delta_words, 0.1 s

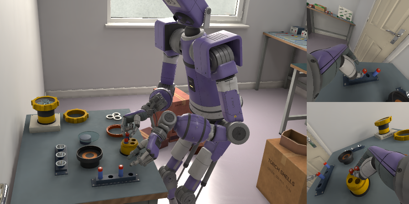R -73 720 1275, -14 57 -81, -99 -3 15, 4, tips 15 33 124, 16 60 125, 7 45 62, -10 43 56. L -43 707 1056, -79 57 -22, -27 0 96, 16, tips 15 -25 124, 15 -68 125, 6 -44 74, -10 -40 66. Base. Camera 794, 2 40 92, 100 -6 0

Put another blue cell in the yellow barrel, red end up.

R down 10 away 1 tipaway 0 close 4t501510497i502489496m500500500r500499500 L down 1t500500500i500500500m500500500r500500500
